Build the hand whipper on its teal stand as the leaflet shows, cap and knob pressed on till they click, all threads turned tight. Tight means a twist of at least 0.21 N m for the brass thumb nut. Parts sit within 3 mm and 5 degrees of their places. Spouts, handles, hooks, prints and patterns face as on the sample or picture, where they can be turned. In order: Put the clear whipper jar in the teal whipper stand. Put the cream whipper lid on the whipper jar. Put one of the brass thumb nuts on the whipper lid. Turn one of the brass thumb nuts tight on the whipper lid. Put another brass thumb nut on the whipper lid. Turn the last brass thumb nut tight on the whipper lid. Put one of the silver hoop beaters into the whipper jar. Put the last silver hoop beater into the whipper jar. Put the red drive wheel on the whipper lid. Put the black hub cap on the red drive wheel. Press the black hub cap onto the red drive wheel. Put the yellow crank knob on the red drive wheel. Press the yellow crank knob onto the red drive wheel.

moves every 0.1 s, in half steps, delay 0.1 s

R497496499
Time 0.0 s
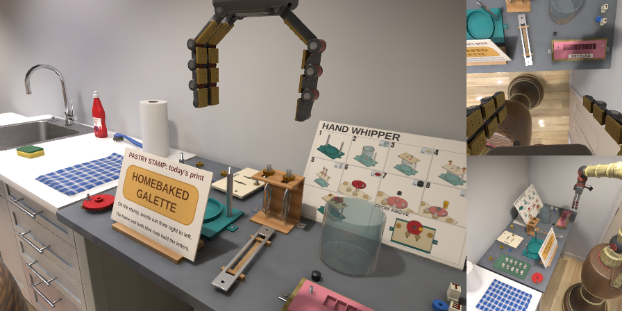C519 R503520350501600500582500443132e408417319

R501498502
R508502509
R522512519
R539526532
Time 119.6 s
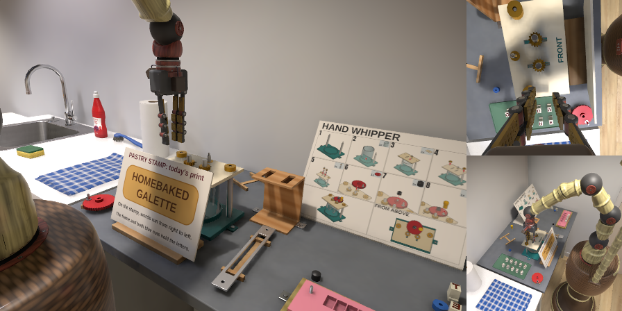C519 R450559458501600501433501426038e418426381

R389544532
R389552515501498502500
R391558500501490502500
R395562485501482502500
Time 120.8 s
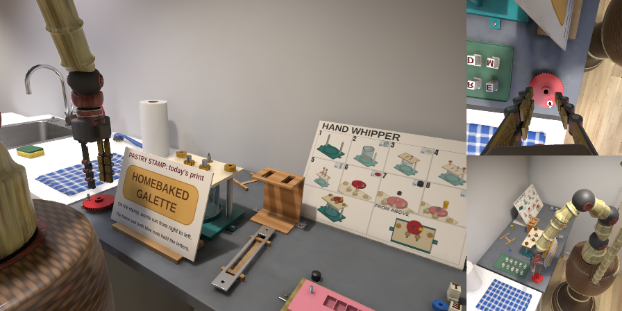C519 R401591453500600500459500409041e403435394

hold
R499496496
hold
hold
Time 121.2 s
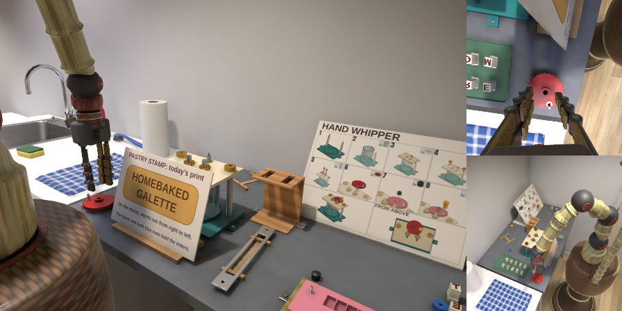C519 R401592453500600500459500409041e402436395

hold
R499506498
R496514498
R495526496
R498532497
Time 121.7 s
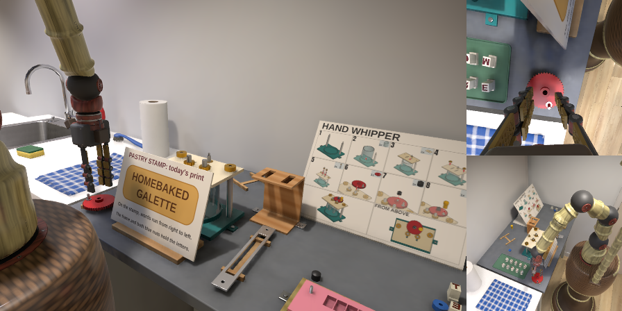C519 R400594453500600500459500409041e402438398

R499532496
R501526497500500500472
R501518497
R499512496
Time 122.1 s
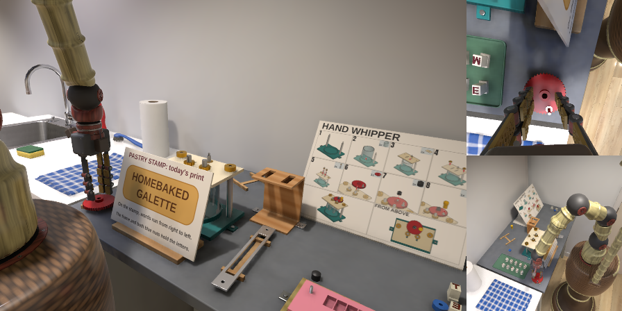C519 R400600453500600500459500409041e402441401

R501504497
hold
hold
R501496497
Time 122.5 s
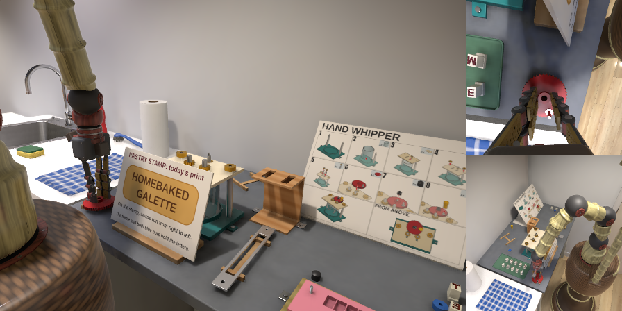C519 R400602453500600500459500409022e402442403

hold
hold
hold
hold
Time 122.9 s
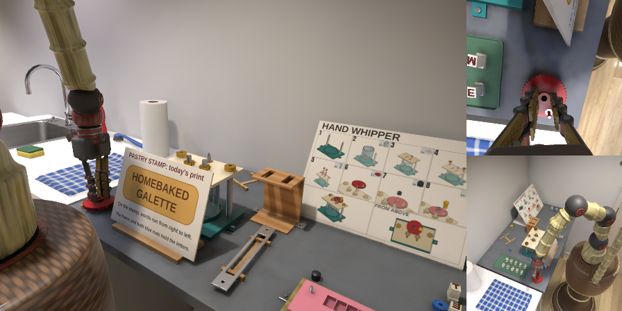C519 R400602453500600500459500409021e402442403

hold
R501494497
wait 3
R501486497
R502472499500498500500
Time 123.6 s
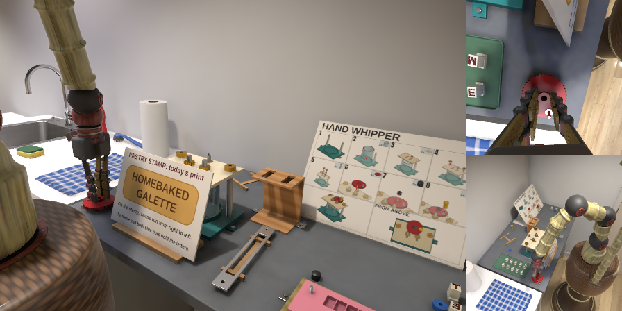C519 R400602453500600500459500409021e402442402

R509450503501484502500
R523436509500466500500
R542422519500440500500
R558414531500420500500
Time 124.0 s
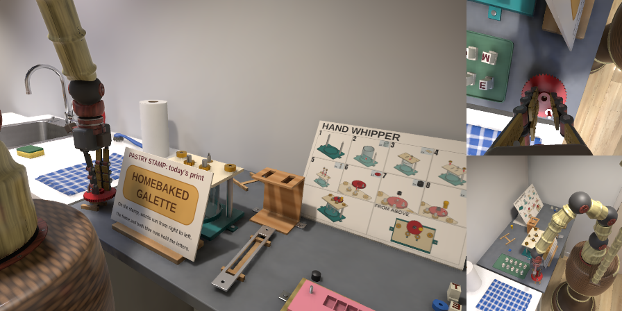C519 R402594454500600500470500405021e403437397

R570412535498404501500
R576416533498398501500
R583420526500394500500
R587422518500394500500
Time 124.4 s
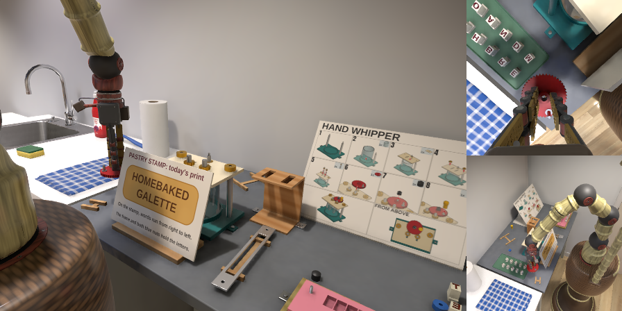C519 R417576461499600500539501408021e410430389

R594424506499394498500
R601426499501394497500
R611434489502394499500
R619442482500394500500
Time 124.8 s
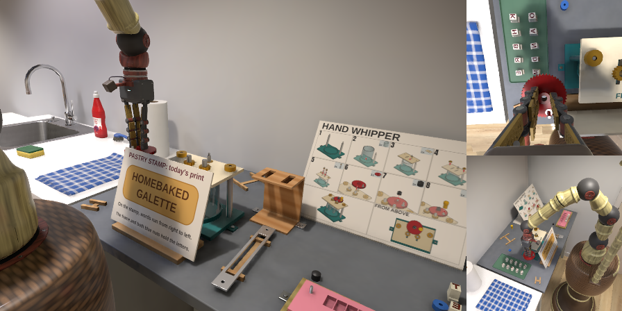C519 R433563463500600500586500450021e414427385

R625454477500398500500
R628468475499404498500
R627482474499412498500
R622494472501420497500
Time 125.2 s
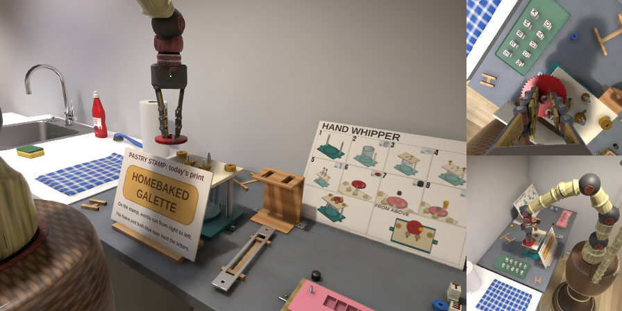C519 R461553459499600500597501525021e423426381

R602510476501436497500
R580520479501452497500
R549524486499472498500
R524522493500486500500
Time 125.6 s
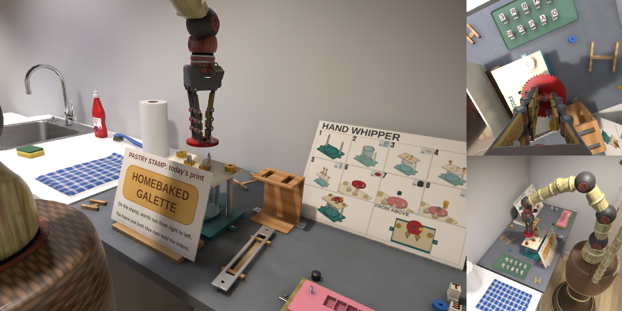C519 R480556455500600500579500562021e431429384

R505514497
hold
hold
R501496497
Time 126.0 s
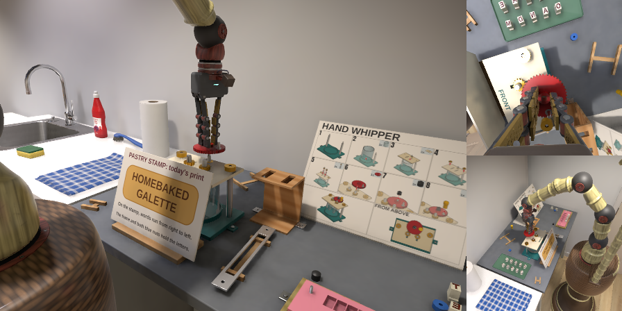C519 R482559454499600500576501565021e432430385

hold
hold
hold
R501498497
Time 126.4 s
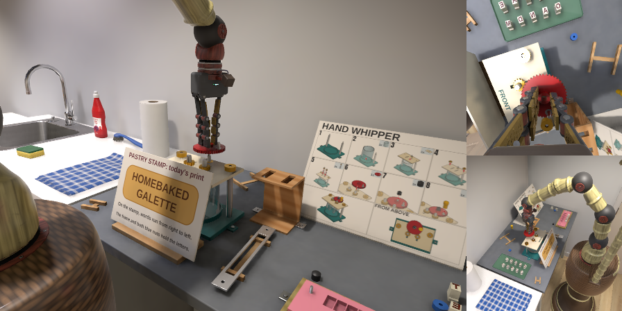C519 R482559455500600500576500564021e432430385

hold
hold
hold
R499498498503500498500
R499502498505498497500
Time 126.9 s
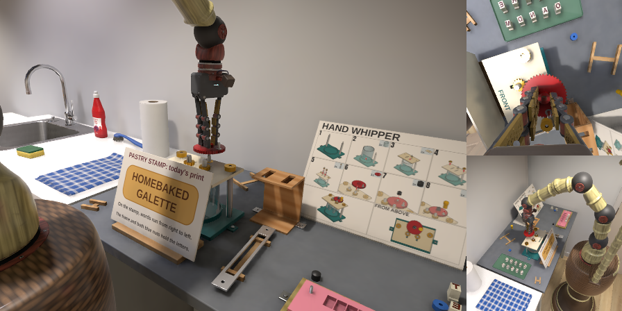C519 R482559455500600500576500564021e432430385

R498504497505498497500
R498508497
R501508497
R501510497
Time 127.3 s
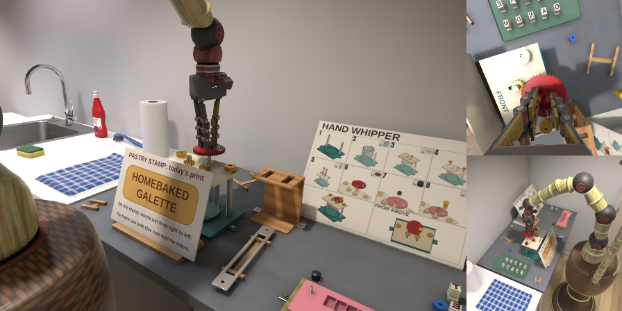C519 R482560455502600503576497565021e432430384

R501508497
R499510496
R499508496
R499506496
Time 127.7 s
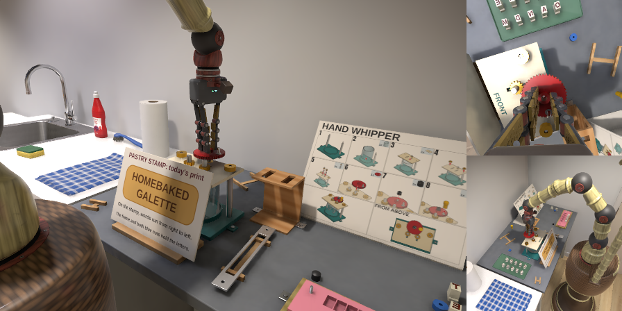C519 R482563455501600502576497565021e432430385

R501502497
hold
hold
hold
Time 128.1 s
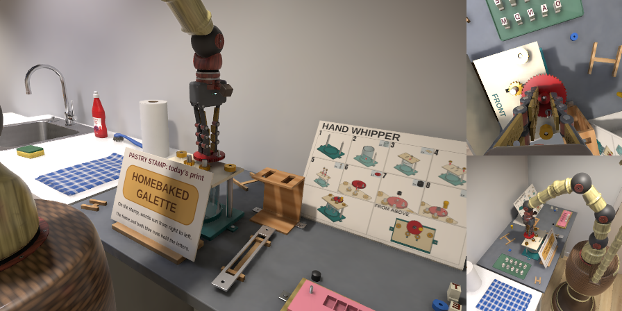C519 R482564455501600502576497565021e433431386

hold
hold
R499496496
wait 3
R499500496
R499504496
R499508496
R501508497
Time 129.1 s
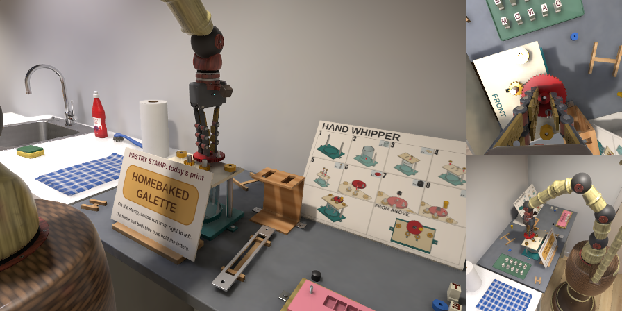C519 R482565455502600503576497565021e433431386

R501508497
R501506497
hold
hold
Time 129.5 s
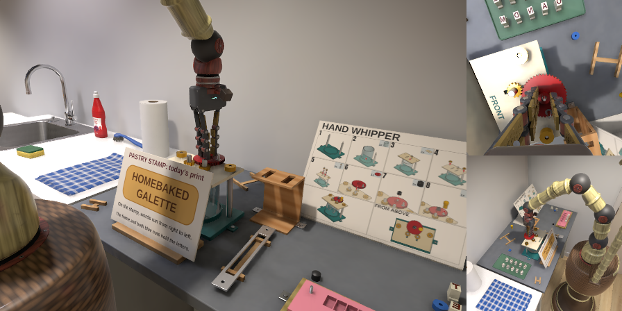C519 R482567455501600502576497565021e434432387

hold
R499498496500500500514
hold
hold
hold
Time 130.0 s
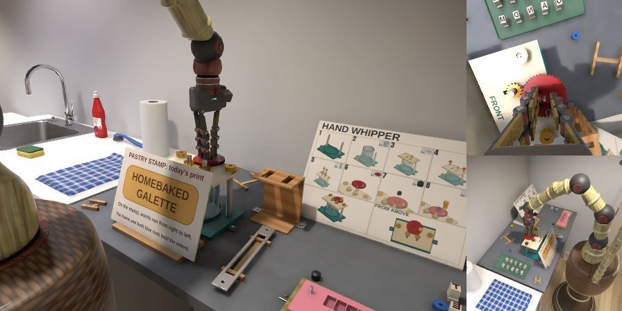C519 R482567455501600502576497565021e434432387

hold
R501496497
hold
hold
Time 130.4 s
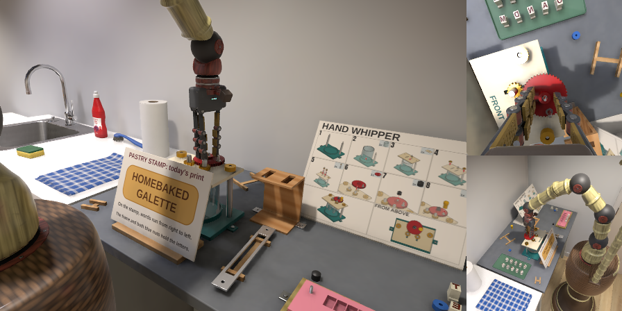C519 R481567454501600502576497565035e434432387

hold
hold
R501486497
R501472497501502502500
R504454492501508502500
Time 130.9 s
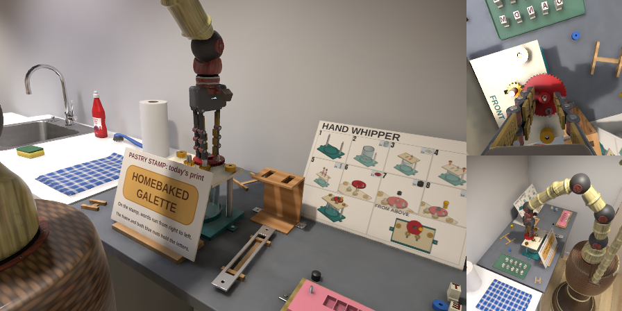C519 R482565455501600502576498565035e433431386

R511444485500520500504
R531448467500548500500
R545462450501576502500
R558480439501596502500
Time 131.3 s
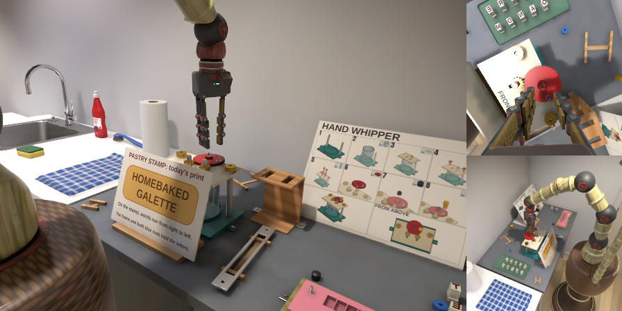C519 R487556449501600503592498539036e432428380

R560492435499602503500
R560504435499604503500
R557510434499604503500
R554518434498604501500
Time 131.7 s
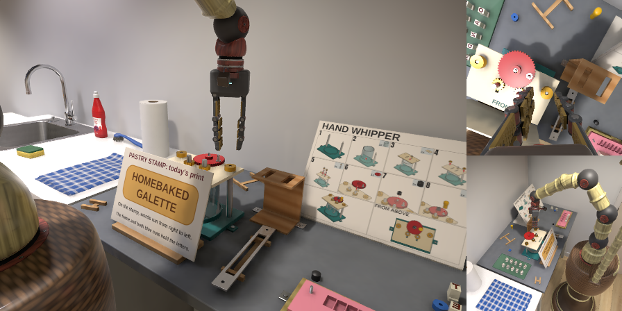C519 R499557437500600503595501469039e436428376

R554522434498604501500
R552528435498604501500
R552530435498604501500
R551532436497604499500
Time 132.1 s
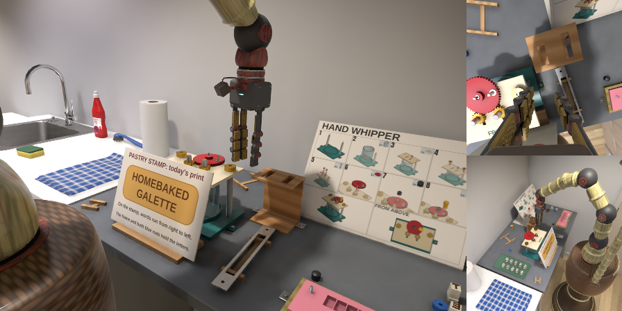C519 R510562424500600502550502414039e443430373

R549534437497604499500
R548536438497604499500
R548538438499604498500
R546538440499604498500
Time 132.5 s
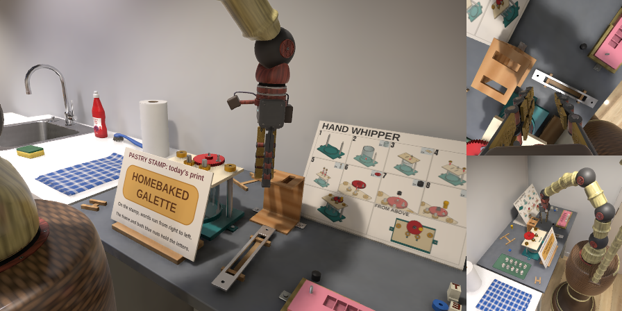C519 R520570411500600501480501402039e451434371

R547538441499604498500
R545540442498604501500
R545542442498604501500
R545542442497604499500
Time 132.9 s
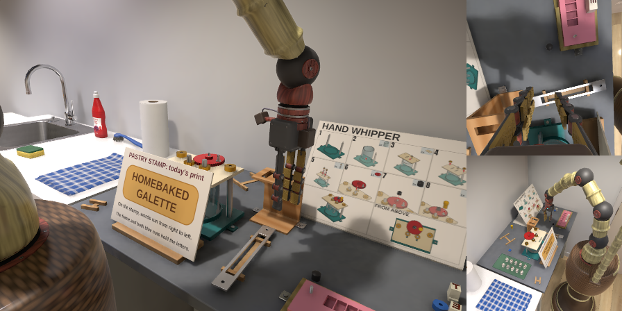C519 R529578401499600501426500433039e458437370

R544542443498602497500
R541544443498602497500
R540546446499600498500
R533544453499588498500
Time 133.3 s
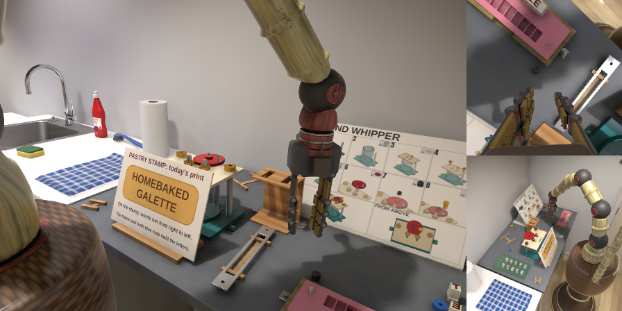C519 R540588388500600501400499507039e470445366

R528542464499570498500
R516534477499544498500
R505524489499522498500
R498510497499508498500
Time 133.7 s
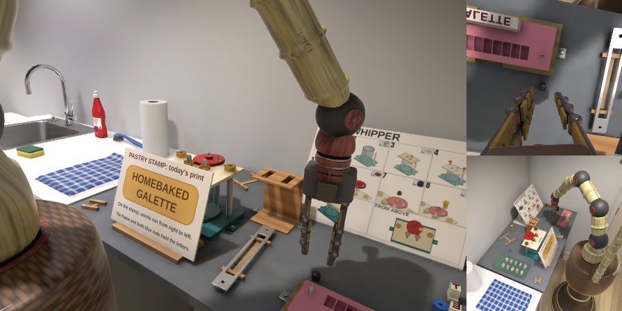C519 R544596383499600501409499541039e475451364

hold
R497498499
hold
hold
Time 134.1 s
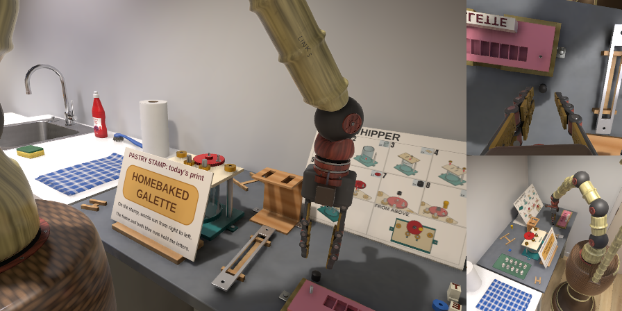C519 R544597383500600500409500542039e476451364

hold
hold
R495494503
hold
hold
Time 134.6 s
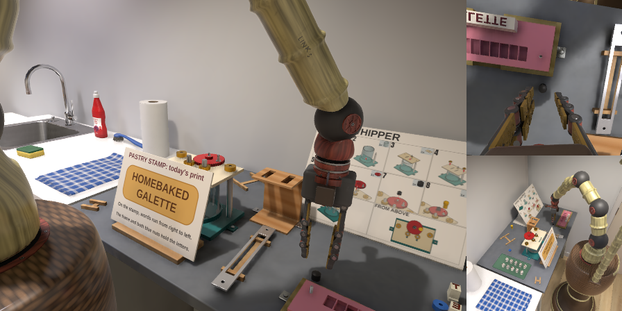C519 R544597383500600500409500542039e475451364

hold
R497504492
R497510488
R497522488
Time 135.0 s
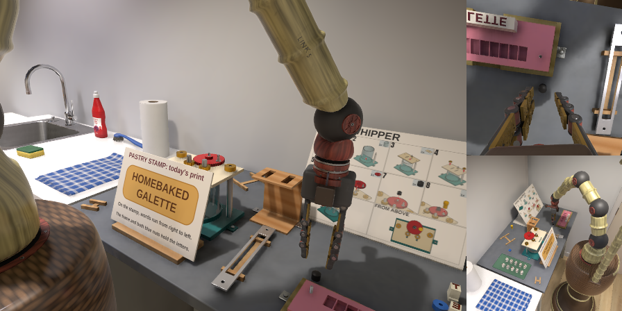C519 R544598382500600500409500542039e476452364

R499528491
R497528495
R499522498500500500461
R497516499
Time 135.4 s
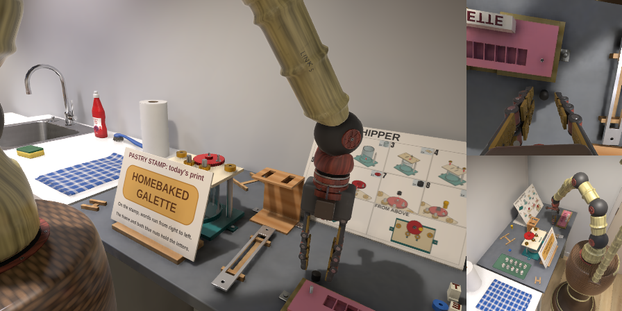C519 R544604381500600500409500542039e479455364

R497512499
hold
hold
hold
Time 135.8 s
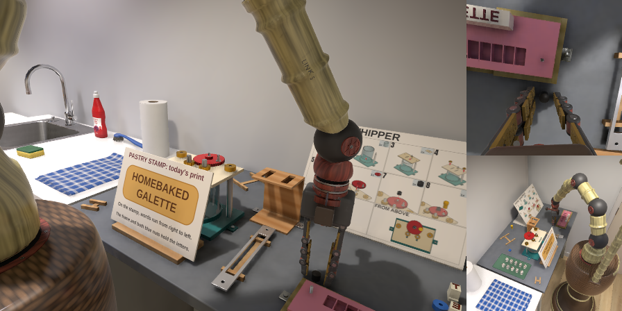C519 R544606381500600500409500542032e480456364

hold
hold
hold
hold
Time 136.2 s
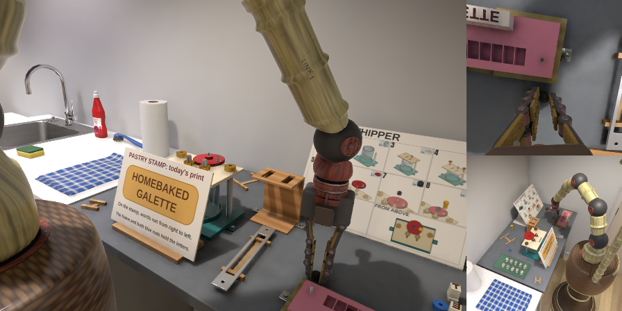C519 R544606381500600500409500542017e480456364

hold
R497486499
R496472501500498500500
R490450510499492498500
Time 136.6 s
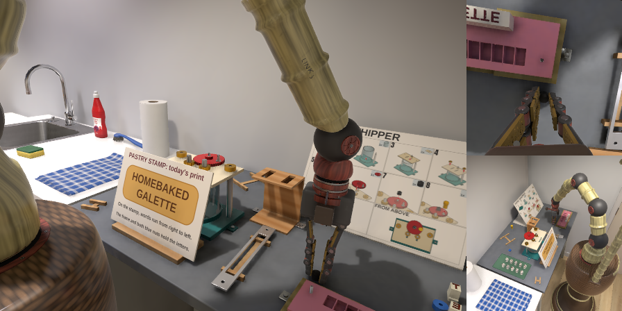C519 R544605381500600500409500542017e480456364

R477434523500484500500
R461420546500472500500
R446416563500460500500
R437416577500452500500
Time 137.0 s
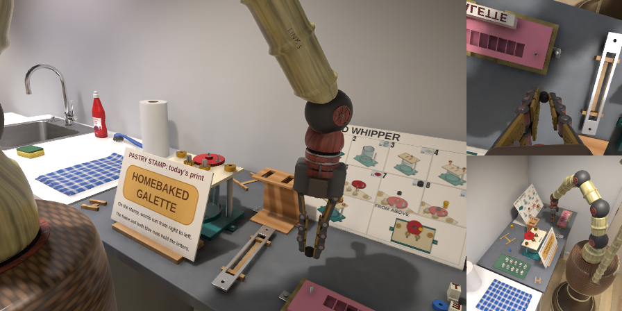C519 R537590389501600500403501525017e468445367

R431420583501448502500
R428424586501448502500
R426428587501448502500
R423430589501448502500
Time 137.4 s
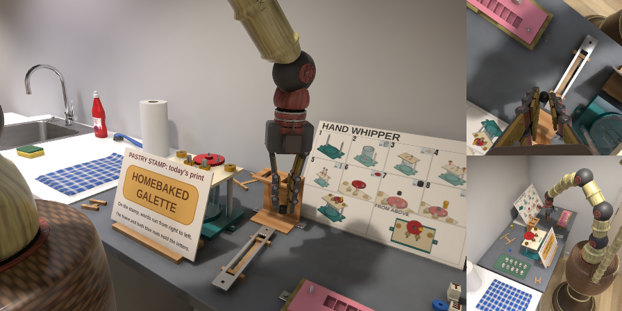C519 R523575406501600500401501489017e454436371

R422434592501446504500
R421436593501448504500
R421440593501448502500
R419444594501450502500
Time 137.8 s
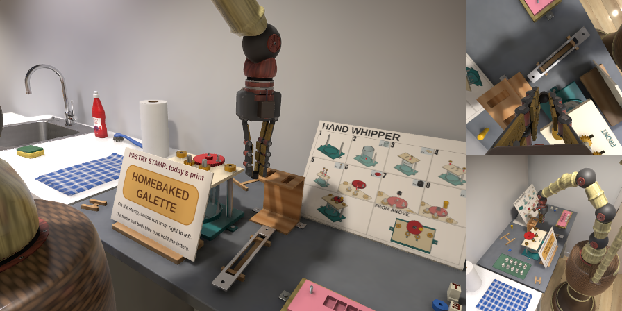C519 R508563425501600500411501455017e442430374

R416450594501452502500
R417460595501454502500
R420472591501456502500
R429488580501462502500
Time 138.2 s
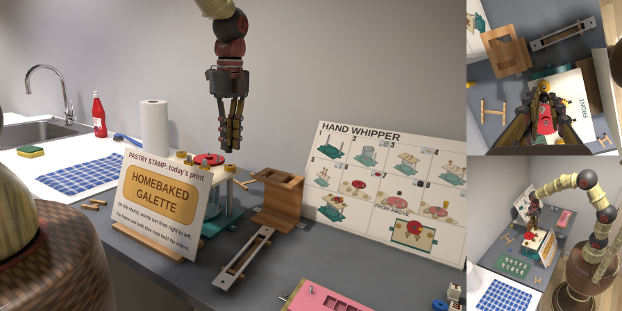C519 R494555441501600500427501432017e435428377

R442502564502470503500
R464512539502480503500
R482516520501490502500
R493512505
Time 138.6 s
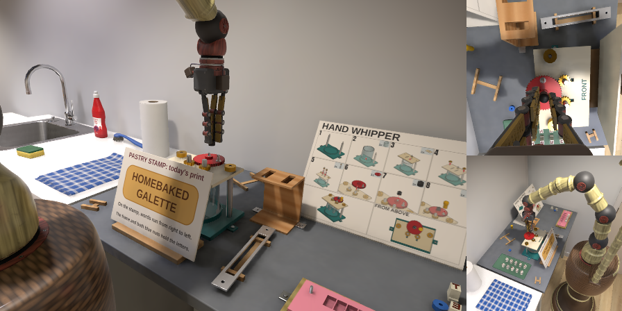C519 R483557453500600500441500419017e432429383

hold
R501498497
hold
hold
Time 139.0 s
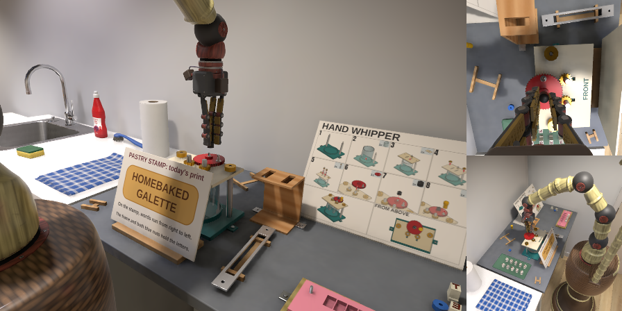C519 R483558454500600500441500419017e432429384

hold
hold
R504498495
hold
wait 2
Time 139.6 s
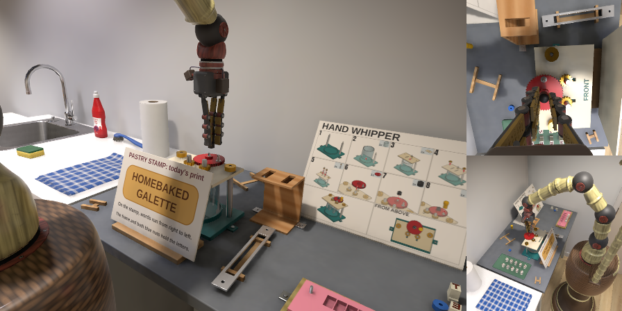C519 R483558453500600500441500419017e432429384

R494500499
R489504502
R489510502
R494512502
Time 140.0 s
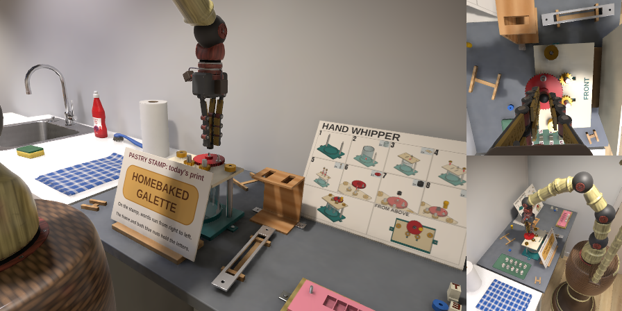C519 R482559454500600500441500419017e432430385

R499512498
R501508497
R502508496
R501508497
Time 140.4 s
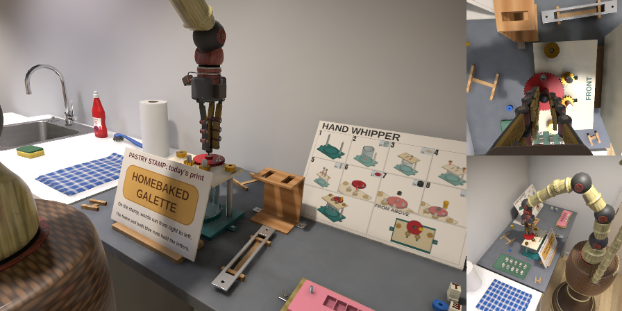C519 R482562454500600500441500419017e433431386

R501508497
R501508497
hold
hold
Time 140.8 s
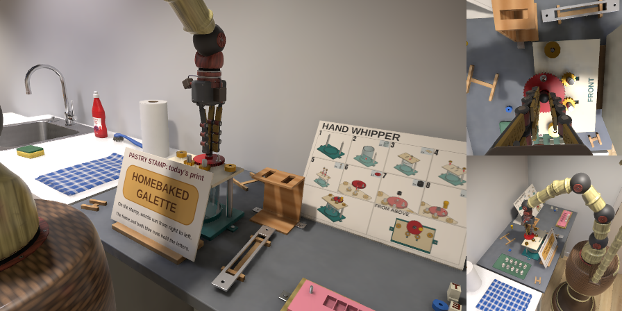C519 R482564455500600500441500419017e433431387

R499496496
hold
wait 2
R501502497
R501506497
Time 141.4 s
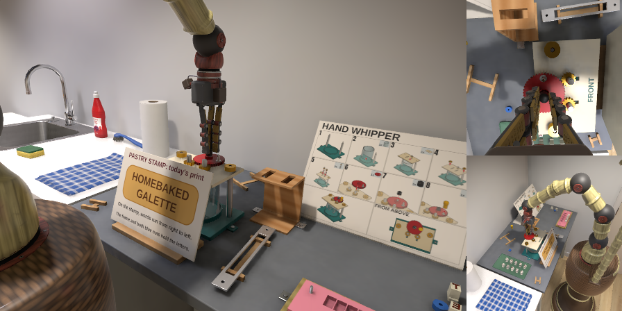C519 R482564454500600500441500419017e433431387

hold
hold
R501510497
R499514496
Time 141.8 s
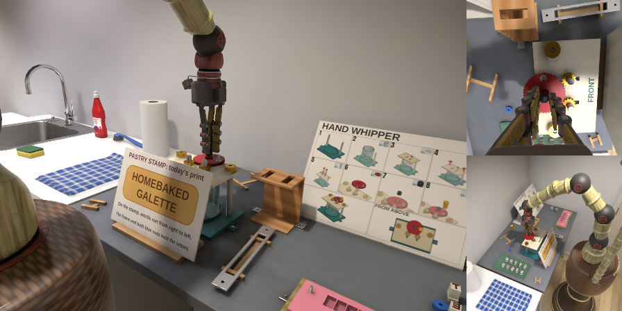C519 R482564455500600500441500419017e434432387

R499520496
R499526496
R499530496
R499532496
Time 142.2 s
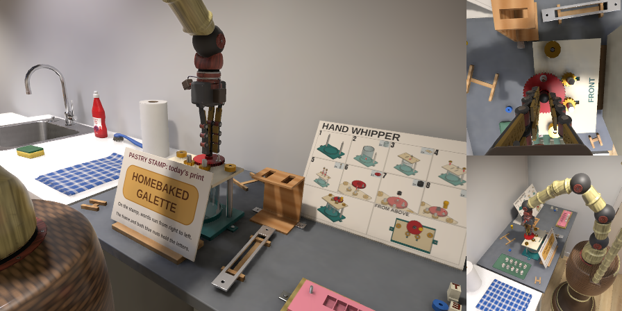C519 R482564455500600500441500419017e434432388

R499534496
hold
hold
R499516496500498500516
R499500496
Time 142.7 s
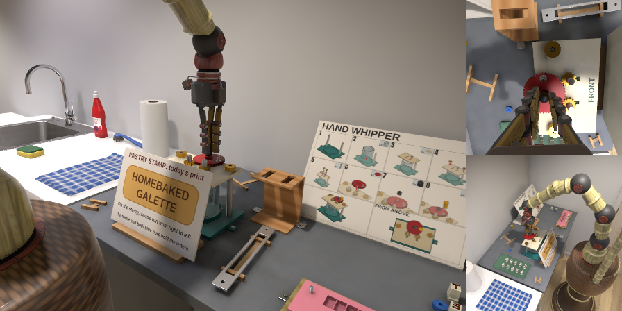C519 R482564455500600500441500419017e434432388

R499498496
hold
R498498494
hold
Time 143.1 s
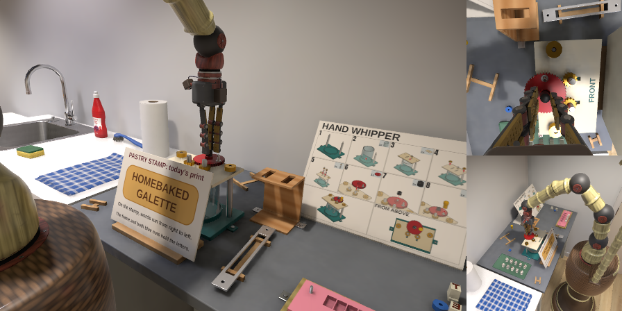C519 R482564455500600500442500418029e434432387

hold
hold
hold
hold
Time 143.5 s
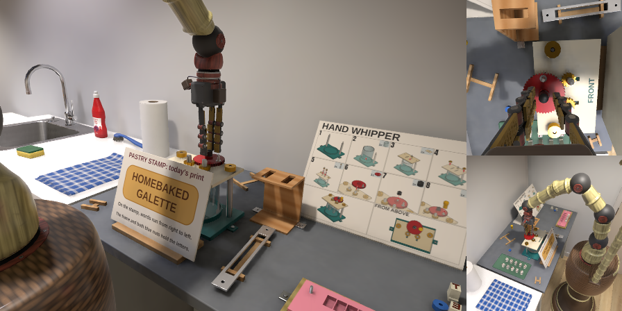C519 R482564454500600500442500418033e433431387

hold
R501488497
R501478497
R502474499
R504478502
